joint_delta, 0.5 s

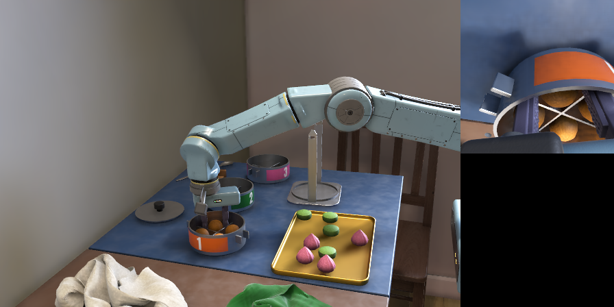R joints -20 68 -7 45 -15 79 53, 730 212 28, 0 0 -100, -87 -49 0, 37. Torso joints 465. Camera 290 1201 566, 34 -89 -32, -94 -34 -4

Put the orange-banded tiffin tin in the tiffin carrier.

R499479496486486543479500
